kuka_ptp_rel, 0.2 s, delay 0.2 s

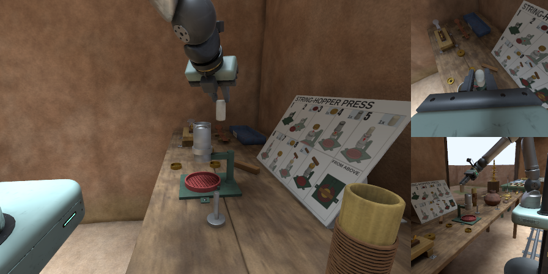R joints -22 7 -3 125 82 34 68, 471 289 1030, 34 71 -61, 90 -43 0, 24. Torso joints 458. Base. Camera 382 -229 1052, 9 96 -25, 100 -9 -1

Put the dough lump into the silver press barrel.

PTP_REL {A1 -0.13, A2 -0.89, A3 0.30, A4 1.58, A5 0.34, A6 0.79, A7 -1.70}
GRIP(22.0)
